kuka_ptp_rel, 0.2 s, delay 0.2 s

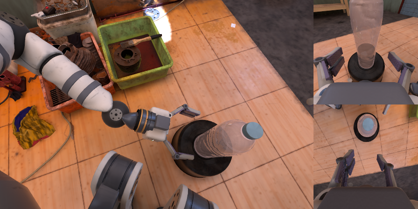R joints 156 57 92 130 109 96 134, 399 -198 512, 0 1 -100, 87 50 0, 62. L joints 105 43 59 123 -60 23 -75, 345 -44 294, 24 -91 -34, -97 -25 0, 114. Torso joints 21. Camera 233 24 729, 33 15 -93, 42 -91 0

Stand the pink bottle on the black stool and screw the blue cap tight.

R: PTP_REL {A1 0.07, A2 0.02, A3 -0.15, A4 0.03, A5 -0.03, A6 -0.10, A7 -0.03}
L: PTP_REL {A1 -0.05, A2 0.11, A3 0.01, A4 0.05, A5 -0.13, A6 -0.04, A7 0.04}
